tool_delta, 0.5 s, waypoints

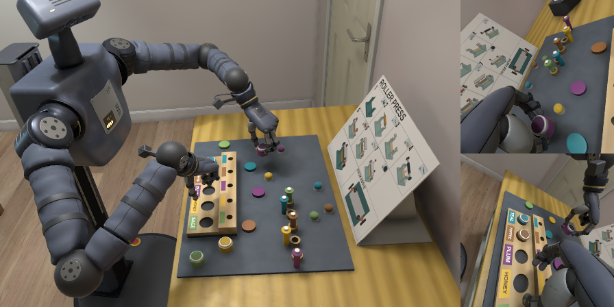R -146 744 813, 0 100 0, 46 0 89, 47, tips 15 16 124, 23 78 125, 6 78 126, -10 40 66, -21 39 60. L 35 751 995, 0 100 0, -72 0 70, 31, tips 15 -24 124, 24 -70 125, 6 -70 125, -10 -42 57, -21 -40 52. Base. Camera 848, -5 61 79, 100 9 0

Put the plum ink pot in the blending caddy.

R459407516500500508501t500500500i500500500m500500500r500500500l500500500 L619527490500500536485t501483496i499509498m500509497r499499499l500499499 B500500500
